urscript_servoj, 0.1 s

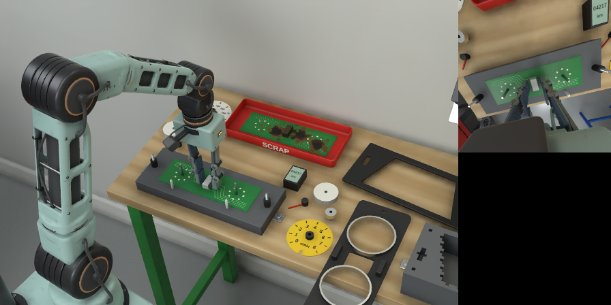R joints 0 10 0 119 0 51 -7, 415 -1 26, -1 0 -100, 12 -99 0, 30. Torso joints 256. Base. Camera -358 -755 1163, 53 47 -70, 59 -80 -9
servoj([-0.0003, 0.1688, 0.0013, 2.0838, -0.0056, 0.8966, -0.1191])
rq_move(200)
set_torso([0.256])
set_base([0.000, 0.000, 0.0000])

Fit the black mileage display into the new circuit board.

servoj([-0.0001, 0.1531, 0.0014, 2.0735, -0.0052, 0.9219, -0.1197])
set_base([0.000, 0.000, -0.0001])
